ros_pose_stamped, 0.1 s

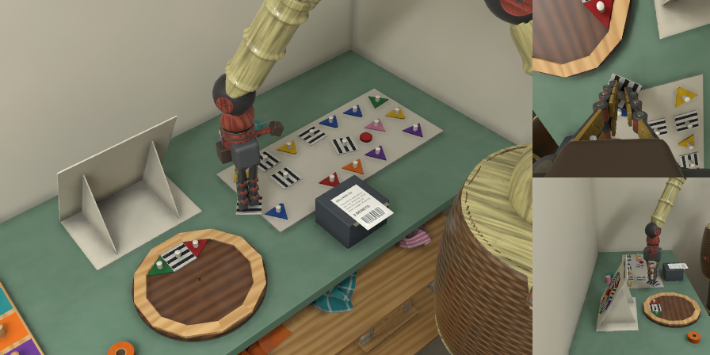R 618 100 82, -1 -1 -100, 85 -52 0, 11. Camera -24 866 1066, 44 -58 -68, -82 -57 -5
pose: {position: {x: 0.6184, y: 0.0997, z: 0.0820}, orientation: {x: 0.871, y: 0.491, z: -0.007, w: 0.002}}
gripper: {position: 0.0107}

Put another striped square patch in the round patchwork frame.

pose: {position: {x: 0.6378, y: 0.1653, z: 0.0821}, orientation: {x: 0.860, y: 0.510, z: -0.002, w: -0.001}}
gripper: {position: 0.0069}
